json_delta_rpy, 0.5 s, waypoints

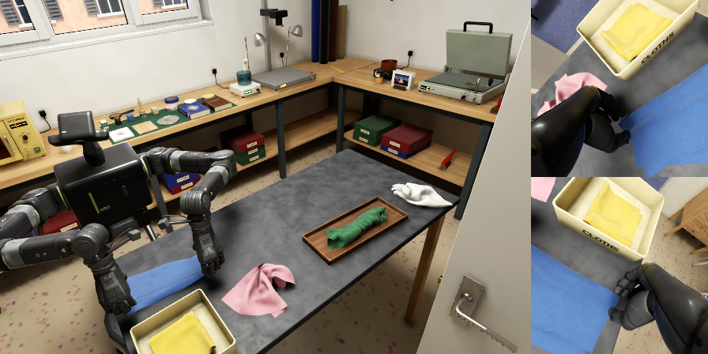R 551 -87 61, -36 11 -93, 92 -13 -37, 25, tips 15 27 124, 21 66 125, 4 66 125, -13 67 122, -28 69 110. L 583 140 61, -37 0 -93, -92 15 37, 24, tips 15 -27 124, 21 -66 125, 4 -67 125, -12 -67 122, -28 -68 109. Base. Camera 1296 -66 823, -70 47 -54, 59 80 -8

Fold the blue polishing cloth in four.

{"right": {"position": {"x": -25.3, "y": 10.0, "z": 37.6}, "rotation": {"roll": -1.4, "pitch": -13.2, "yaw": -7.3}, "grip": 0.25, "thumb": {"thumb_x": 0.0, "thumb_y": 0.1, "thumb_z": 0.0}, "index": {"index_x": 0.0, "index_y": -0.1, "index_z": 0.0}, "middle": {"middle_x": 0.0, "middle_y": -0.2, "middle_z": -0.1}, "ring": {"ring_x": 0.0, "ring_y": 0.1, "ring_z": 0.0}, "little": {"little_x": -0.1, "little_y": 0.1, "little_z": 0.0}}, "left": {"position": {"x": -10.6, "y": -7.3, "z": 36.6}, "rotation": {"roll": -2.8, "pitch": -13.1, "yaw": -10.1}, "grip": 0.26, "thumb": {"thumb_x": -0.1, "thumb_y": 0.5, "thumb_z": -0.1}, "index": {"index_x": 0.8, "index_y": 0.0, "index_z": -0.2}, "middle": {"middle_x": 0.0, "middle_y": 0.1, "middle_z": 0.0}, "ring": {"ring_x": 0.0, "ring_y": -0.1, "ring_z": 0.0}, "little": {"little_x": 0.0, "little_y": 0.3, "little_z": 0.0}}, "base": {"forward": 0.0, "left": 0.2, "turn_left": 0.0}}
